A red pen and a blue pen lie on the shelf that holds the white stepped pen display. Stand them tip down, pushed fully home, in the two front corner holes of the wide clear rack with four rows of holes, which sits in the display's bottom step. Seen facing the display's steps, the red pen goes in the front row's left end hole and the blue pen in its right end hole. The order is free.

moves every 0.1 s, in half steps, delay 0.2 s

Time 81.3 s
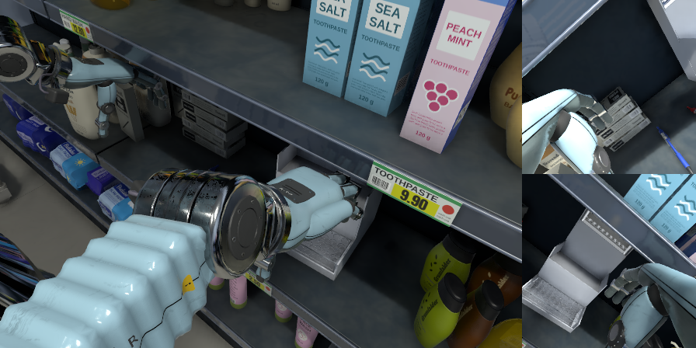C543 R512597326500600500565500576108t516523626i525655627m507655627r489656622l472656603e451537233 L440608408500600500435500424108t516477626i525345627m506345627r489344622l472344603e349591355

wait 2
Rr500488503l500497502
Rr499453501l502470515
Ri501500500r500421478l507428508
Rr501423450l509412473
Rr501455452l505439449
Rr502485471l502475456
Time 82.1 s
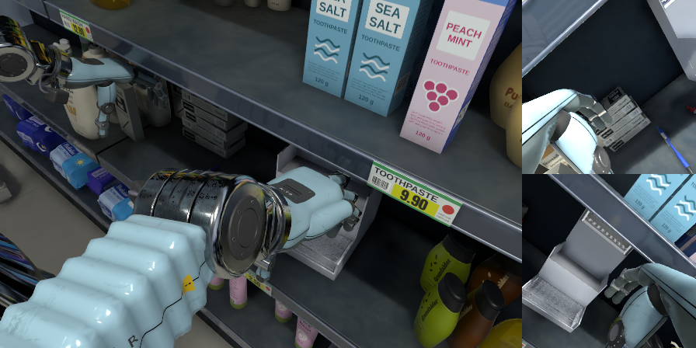C543 R512597326500600500565500576108t516523626i525655627m507655627r488592614l476604618e451537233 L440608408500600500435500424108t516477626i525345627m506345627r489344622l472344603e349591355

Rr501498492l501496480
Rt500500499r501499497l502500496
Rl502500497
Rr500500498l501500497
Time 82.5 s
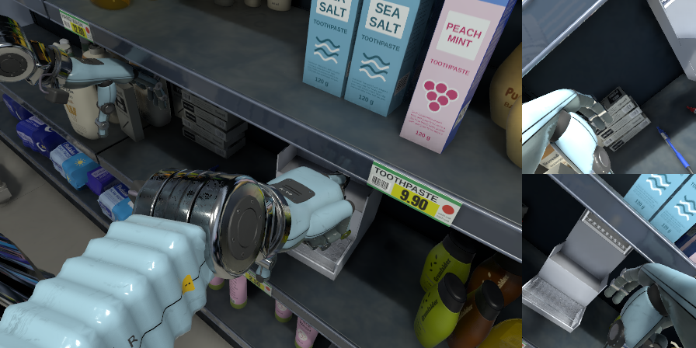C543 R512597326500600500565500576108t516523627i526655627m507655627r490563574l479560568e451537233 L440608408500600500435500424108t516477626i525345627m506345627r489344622l472344603e349591355

R500498500t500499500 L500504500e493504519
Rl501500497e500500498 L500512500e485514552
Re500500498 L500520500e481524574
R500496500e500500498 L498526500e485528566
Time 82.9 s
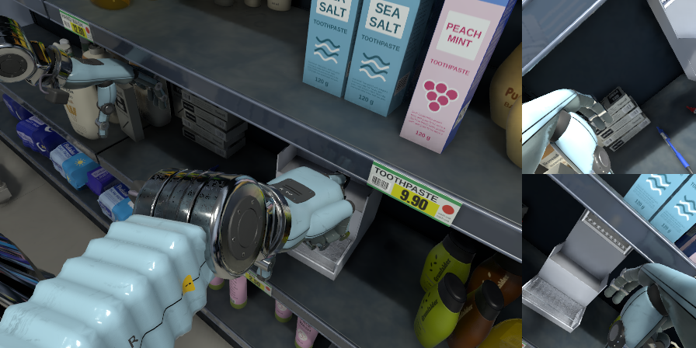C543 R512596326500600500565500576108t516524626i526655627m507655627r491563571l479560565e451537233 L440609408500600500435500424108t516477626i525345627m506345627r489344622l472344603e347592360

Re500500498 L498530500e494530533
Re500498500 L500532500e500532508
R500500500e500498500 L500532500e503532503
R500502502e500498502 L500530500e502530500
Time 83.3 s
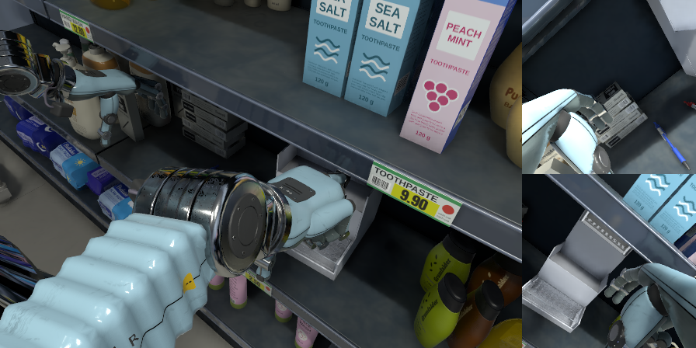C543 R512596326500600500565500576108t516523626i526655627m507655627r491563571l479560564e451537233 L440616408500600500435500424108t516477626i525345627m506345627r489344622l472344603e345599369

Re498500501 L500524500e502524499
L500514500e502516500
Le502508500
hold
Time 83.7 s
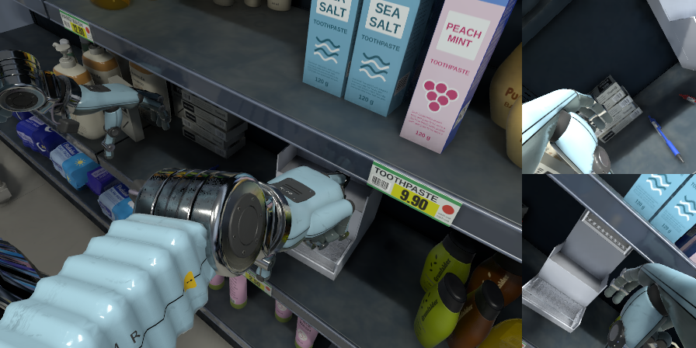C543 R512596326500600500565500576108t516523626i526655627m507655627r491563571l479560564e451537233 L440622408500600500435500424108t516477626i525345627m506345627r489344622l472344603e345605369

L500500500
hold
hold
R479540495502488492500t500507500i500492500m500492500
R459580492502474484500t500509502i500488500m500488500
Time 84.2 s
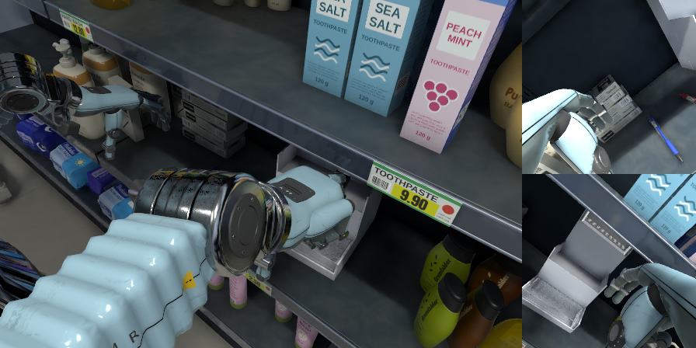C543 R512596326500600500565500576108t516523626i526655627m507655627r491563571l479560564e451537233 L440622408500600500435500424108t516477626i525345627m506345627r489344622l472344603e345605369

R451590500500470484500t500511500i500488500m500488500 L500500500
R450588510495470486500t500510500i500488500m500488500
R448584524493470488500t500512500i500488500m500488500
R447578536490472489500i500488500m500488500
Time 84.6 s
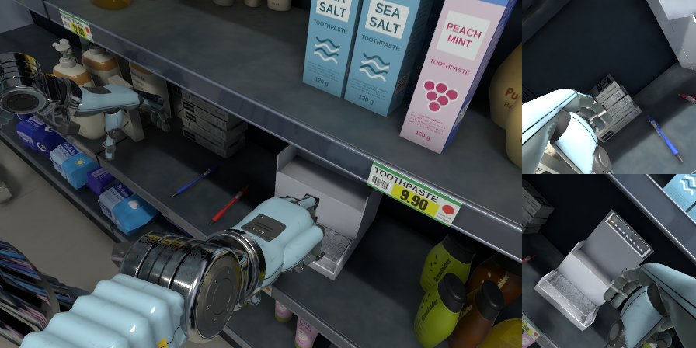C543 R504613326511599501550494587094t516533627i526643627m506643627r491563571l479560564e446543233 L440622408500600500435500424108t516477626i525345627m506345627r489344622l472344603e345605369

R449572547487472493500i500488500m500488500
R448566557485472494500t500505498i500488500m500488500
R452558566482472497500t500507500i500488500m500488500
R456550575482474499500t500512500i500488500m500488500
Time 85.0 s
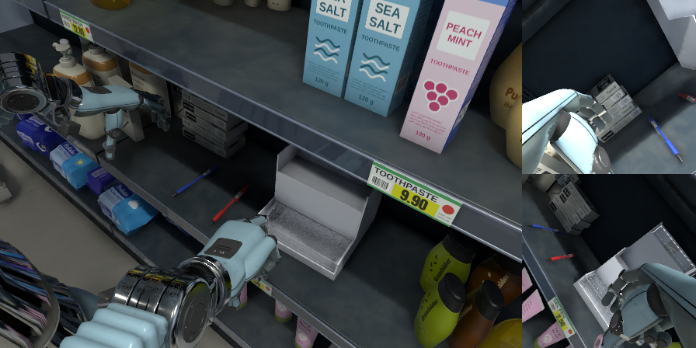C543 R493630334519598496529499596069t516542628i526627627m506628627r491563571l479560564e449558238 L440622408500600500435500424108t516477626i525345627m506345627r489344622l472344603e345605369

R461544581481474501500t500512500i500488500m500488500
R464538586483472504500t500512499i500495500m500495500
R469532589482470506500t500512499i500495500m500495500
R475526591484470506500t500512499m500497500
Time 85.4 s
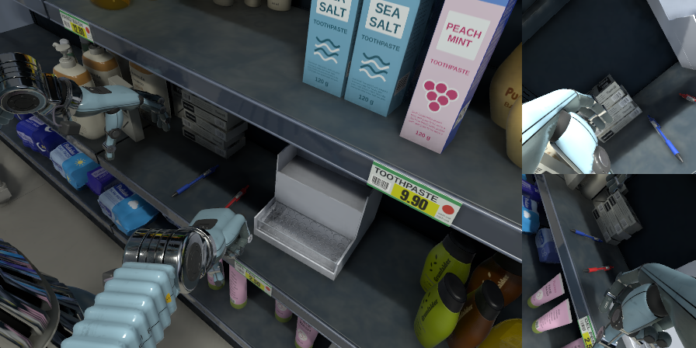C543 R484641351522596486508513599042t516554628i526612627m506613627r491563571l479560564e461575252 L440622408500600500435500424108t516477626i525345627m506345627r489344622l472344603e345605369

R481520590485470509500t500501500i500498500m500498500e576544600
R487514585489470512500t500506500i499494499m500494499r500500498l501500497
R495510577493468513500t500503500i500499500m500499500r500500501l501500499
R501506568497468514500t500508499i499496499m500496499r500500498l501500497
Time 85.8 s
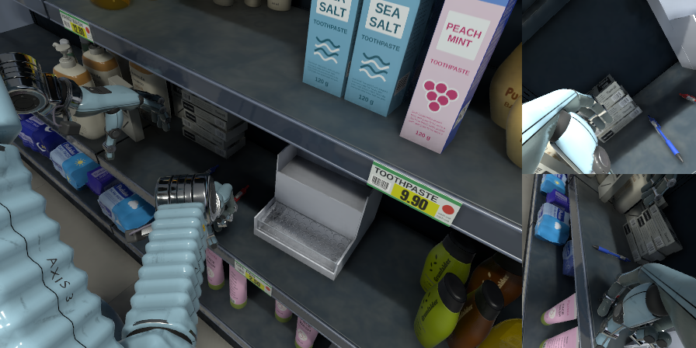C543 R479647371522595479485525596029t516564627i526610627m506610627r491563571l479560564e479585274 L440622408500600500435500424108t516477626i525345627m506345627r489344622l472344603e345605369

R508502558500468515500t500503501i500502501m500502501r500500502l501500501
R514498549502470515500i500502500r500500501
R519496538506472518500t500499501
R521496530508472517500
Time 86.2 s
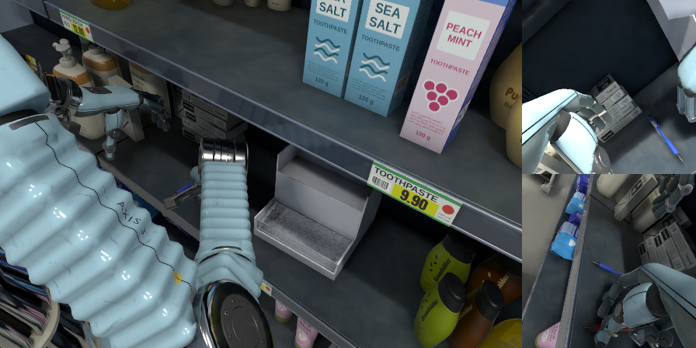C543 R479649386518597481459525588020t516571627i525607627m506607627r491563571l480560562e492583291 L440622408500600500435500424108t516477626i525345627m506345627r489344622l472344603e345605369

R523494522511474515500
R523494516509478515500
R520496511507482512500
R515498506508486508500
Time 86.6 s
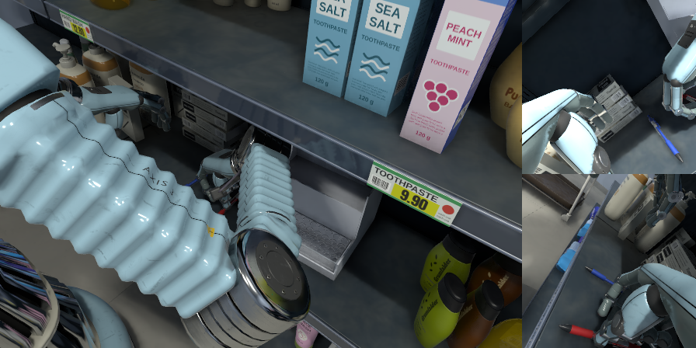C543 R483648392510599490438514577023t516570628i525609627m506609628r491563572l480560563e497581299 L440622408500600500435500424108t516477626i525345627m506345627r489344622l472344603e345605369

R508498502505492505500
hold
hold
hold
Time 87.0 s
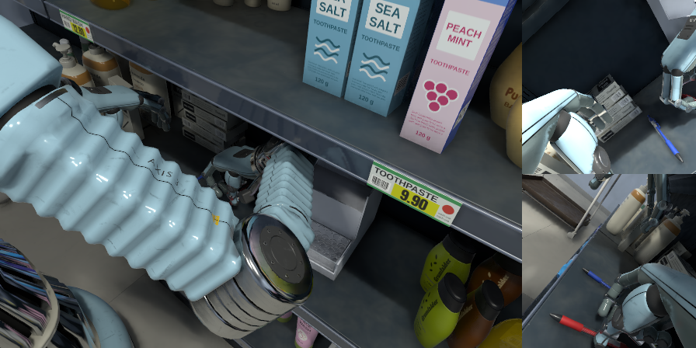C543 R485648394504600495431507572023t516569628i525609627m506609628r491563572l480560563e497581302 L440622408500600500435500424108t516477626i525345627m506345627r489344622l472344603e345605369

R502514500
R502528500
R502530500
R502526500
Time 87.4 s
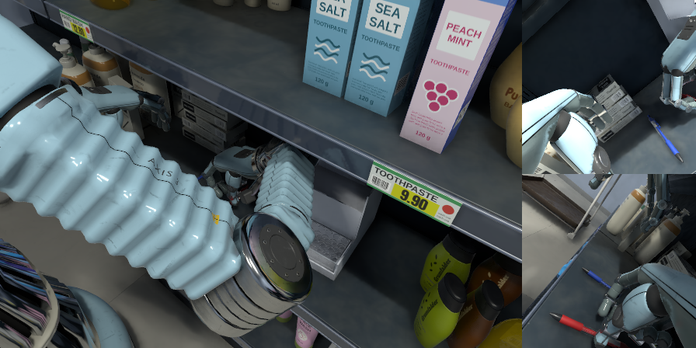C543 R486650394504600495431507572023t516569628i525609627m506609628r491563572l480560563e496582303 L440622408500600500435500424108t516477626i525345627m506345627r489344622l472344603e345605369

R500524500
R500520500
R500518498t500502500i500496501m500496500
Rt500505498
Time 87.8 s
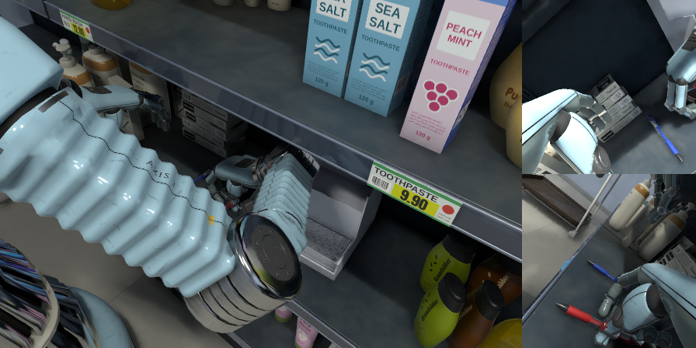C543 R486655394504600495431506572021t516570628i525607626m506607626r491563572l480560563e495584304 L440622408500600500435500424108t516477626i525345627m506345627r489344622l472344603e345605369

Rm500496501
Rt500507499i500496502m500496501
Rt500507499m500496501
Ri500496502m500496501
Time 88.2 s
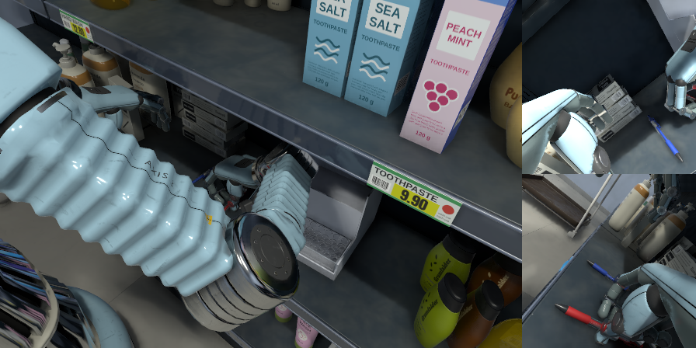C543 R485655395504600495431506572014t516574626i525604626m506603626r491563572l480560563e495584305 L440622408500600500435500424108t516477626i525345627m506345627r489344622l472344603e345605369

Rt500495501i500496501m500501500
Ri500496501
Ri500496501
Rt500497501i500501501m500499500l500500499
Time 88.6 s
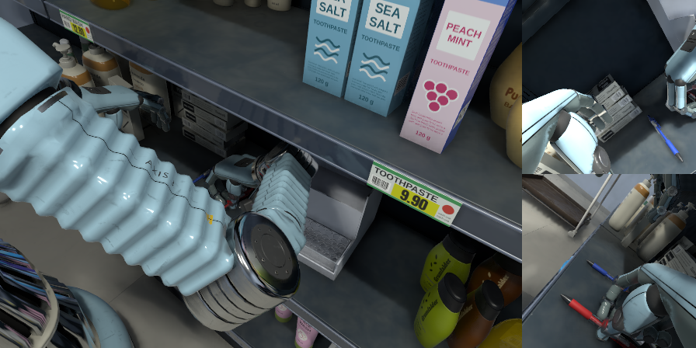C543 R485655395504600495431506572008t516576627i526600627m506600627r491563572l480560563e495584305 L440622408500600500435500424108t516477626i525345627m506345627r489344622l472344603e345605369

R504518491t500499500i499500500m500497500r500500497l500500497
Rt500501500r500499496l501500496
R504518491
Rr500500496l502500496
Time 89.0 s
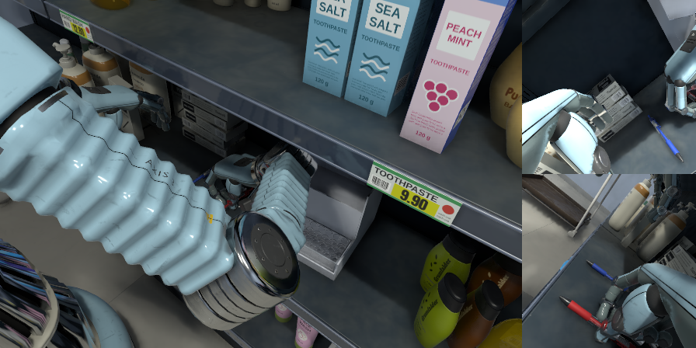C543 R485655395504600495431506572008t517575627i525599626m506600627r491563570l479560561e495584305 L440622408500600500435500424108t516477626i525345627m506345627r489344622l472344603e345605369

Rr499500496
Rt500503497i500494500m500494499l501500497
Rr499500496l500500497
R502516492
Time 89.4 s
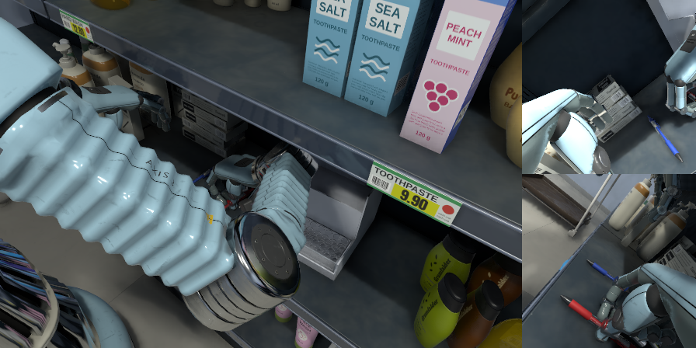C543 R486655395504600495431507572007t517576627i525599626m506600627r491562565l480560557e495584305 L440622408500600500435500424108t516477626i525345627m506345627r489344622l472344603e345605369

R502504492t500503499i500497501m500497500r500500496l500500497
R502490492r500500497l500500497
R500476494
R495468495t500505498r499501498l500501498
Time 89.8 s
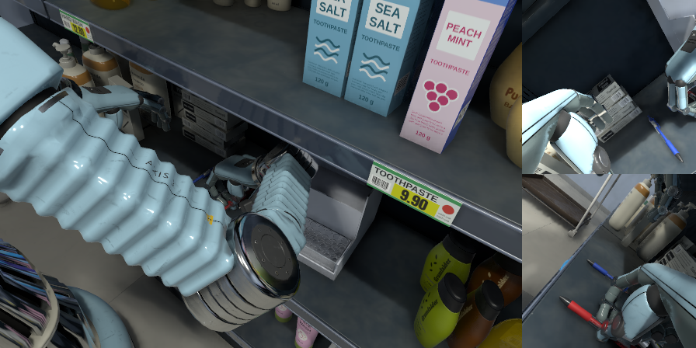C543 R486654394504600495431507572006t516574626i526596627m507597627r491562562l479561554e495584304 L440622408500600500435500424108t516477626i525345627m506345627r489344622l472344603e345605369

R495480497
hold
R500500500t501504499m500497499r500502499l501501499
hold
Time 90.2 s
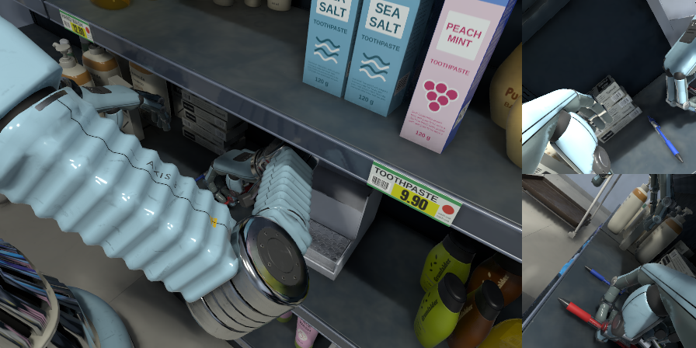C543 R485650393505600495431507572006t516575626i526596628m507597627r490562559l478562552e497582302 L440622408500600500435500424108t516477626i525345627m506345627r489344622l472344603e345605369

R498498500502500499500
R491492496509502488500
R485484492517502475500
R482478491521500472500
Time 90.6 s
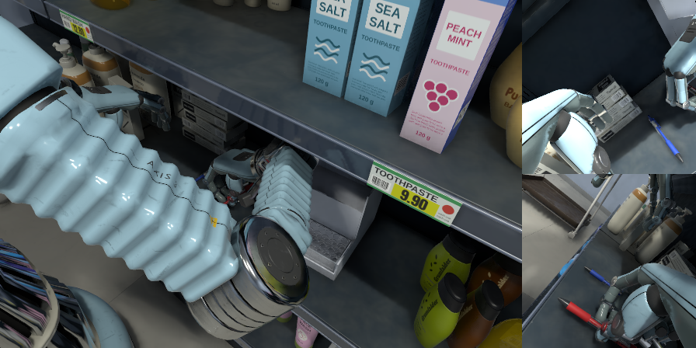C543 R485649393506600496431507572006t517575626i526596628m507597627r491564558l478563551e496582299 L440622408500600500435500424108t516477626i525345627m506345627r489344622l472344603e345605369

R482478491523498473500
R484476490523498473500
R484474490525498475500
R486474488525498475500i499497499r499501499
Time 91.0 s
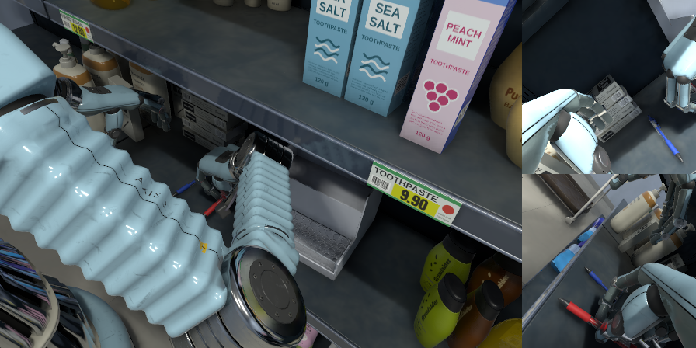C543 R482644392528595512433510574006t517575626i526596628m507597627r491564558l478563551e493580288 L440622408500600500435500424108t516477626i525345627m506345627r489344622l472344603e345605369

R489474487525496475500
R489474487526494478500
R493474488526494478500
R498474485526494478500
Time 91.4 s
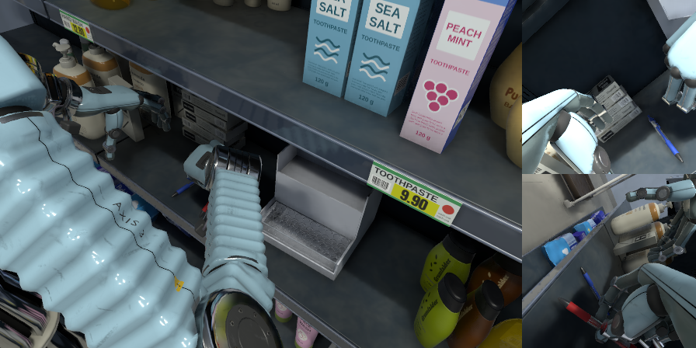C543 R480638390544584531433508574006t517575626i526596628m507597627r490564558l478563551e488579277 L440622408500600500435500424108t516477626i525345627m506345627r489344622l472344603e345605369

R500476484526492478500
R504478483526492478500
R508480484528490480500
R513480483528488480500
